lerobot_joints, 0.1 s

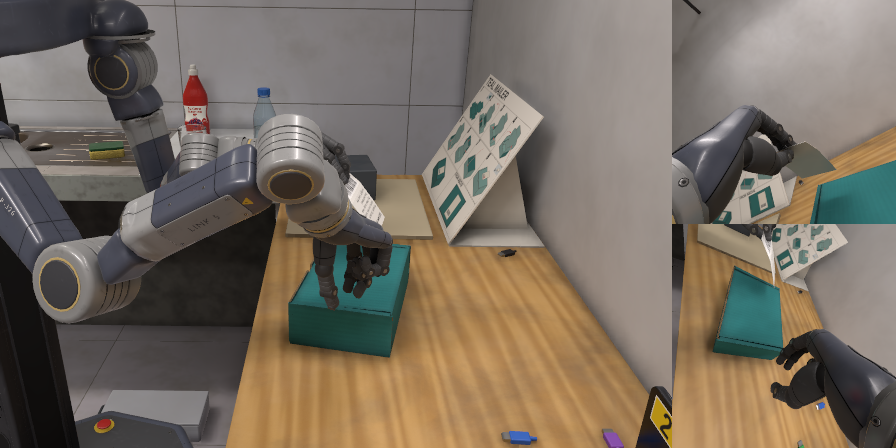R joints 17 64 -18 58 53 -101 -54, 611 -178 941, 0 0 -100, 39 92 0, 27, tips 15 26 124, 24 68 125, 6 67 125, -10 40 66, -22 39 59. L joints 9 15 -48 115 -59 -60 56, 540 81 999, 83 11 -55, -54 -13 -83, 0, tips 15 -41 123, 25 -49 125, 7 -53 125, -10 -43 56, -22 -42 51. Torso joints 509. Base. Camera 769 -844 1335, -23 89 -40, 97 25 1
{"right_j1.pos": 17.4, "right_j2.pos": 64.2, "right_j3.pos": -17.5, "right_j4.pos": 58.4, "right_j5.pos": 52.9, "right_j6.pos": -101.5, "right_j7.pos": -54.3, "right_grip.pos": 28, "right_thumb_x.pos": 15.0, "right_thumb_y.pos": 25.9, "right_thumb_z.pos": 124.1, "right_index_x.pos": 23.5, "right_index_y.pos": 68.1, "right_index_z.pos": 125.1, "right_middle_x.pos": 6.5, "right_middle_y.pos": 67.3, "right_middle_z.pos": 124.9, "right_ring_x.pos": -9.9, "right_ring_y.pos": 39.8, "right_ring_z.pos": 66.1, "right_little_x.pos": -21.7, "right_little_y.pos": 38.9, "right_little_z.pos": 59.3, "left_j1.pos": 8.5, "left_j2.pos": 14.7, "left_j3.pos": -48.2, "left_j4.pos": 114.5, "left_j5.pos": -59.4, "left_j6.pos": -59.7, "left_j7.pos": 55.7, "left_grip.pos": 0, "left_thumb_x.pos": 15.3, "left_thumb_y.pos": -40.5, "left_thumb_z.pos": 123.5, "left_index_x.pos": 25.4, "left_index_y.pos": -48.6, "left_index_z.pos": 124.9, "left_middle_x.pos": 6.9, "left_middle_y.pos": -52.6, "left_middle_z.pos": 124.7, "left_ring_x.pos": -10.4, "left_ring_y.pos": -42.8, "left_ring_z.pos": 55.9, "left_little_x.pos": -22.2, "left_little_y.pos": -41.5, "left_little_z.pos": 50.9, "t1.pos": 508.7, "forward.pos": 0.0, "left.pos": 0.0, "turn_left.pos": 0.0}

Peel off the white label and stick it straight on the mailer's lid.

{"right_j1.pos": 17.4, "right_j2.pos": 64.2, "right_j3.pos": -17.5, "right_j4.pos": 58.5, "right_j5.pos": 52.9, "right_j6.pos": -101.5, "right_j7.pos": -54.3, "right_grip.pos": 28, "right_thumb_x.pos": 15.1, "right_thumb_y.pos": 25.7, "right_thumb_z.pos": 124.1, "right_index_x.pos": 23.5, "right_index_y.pos": 68.3, "right_index_z.pos": 125.0, "right_middle_x.pos": 6.5, "right_middle_y.pos": 67.5, "right_middle_z.pos": 124.9, "right_ring_x.pos": -10.0, "right_ring_y.pos": 40.4, "right_ring_z.pos": 65.5, "right_little_x.pos": -21.5, "right_little_y.pos": 38.9, "right_little_z.pos": 59.1, "left_j1.pos": 2.8, "left_j2.pos": 19.2, "left_j3.pos": -50.2, "left_j4.pos": 105.1, "left_j5.pos": -65.7, "left_j6.pos": -61.8, "left_j7.pos": 67.0, "left_grip.pos": 0, "left_thumb_x.pos": 17.7, "left_thumb_y.pos": -57.7, "left_thumb_z.pos": 116.4, "left_index_x.pos": 20.6, "left_index_y.pos": -38.1, "left_index_z.pos": 120.2, "left_middle_x.pos": 5.8, "left_middle_y.pos": -44.6, "left_middle_z.pos": 120.5, "left_ring_x.pos": -10.7, "left_ring_y.pos": -43.3, "left_ring_z.pos": 56.4, "left_little_x.pos": -21.9, "left_little_y.pos": -41.5, "left_little_z.pos": 50.8, "t1.pos": 508.3, "forward.pos": 0.0, "left.pos": -0.2, "turn_left.pos": 0.0}
